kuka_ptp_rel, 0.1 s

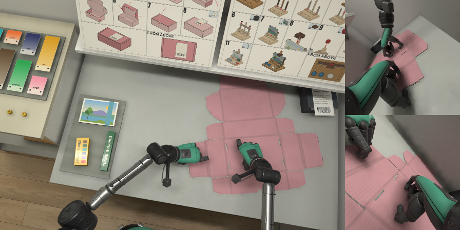R joints 58 14 -42 43 57 -51 -30, 667 -129 799, 1 0 -100, 79 61 0, 29, tips 16 16 107, 16 78 107, 6 44 75, -10 40 66, -21 39 60. L joints 43 21 -43 71 68 -52 -41, 572 41 802, 8 -15 -99, -49 85 -17, 29, tips 16 -16 107, 16 -77 108, 6 -43 74, -10 -40 66, -21 -39 59. Torso joints 281. Base. Camera 369 44 2018, 27 12 -95, 40 -92 0

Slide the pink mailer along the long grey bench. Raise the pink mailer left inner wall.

R: PTP_REL {A1 0.14, A2 -0.05, A3 0.03, A4 -0.16, A5 0.05, A6 -0.06, A7 -0.09}
R: GRIP(30.0)
L: PTP_REL {A1 0.26, A2 -0.40, A3 -0.13, A4 -0.37, A5 -0.19, A6 0.03, A7 0.14}
L: GRIP(29.7)
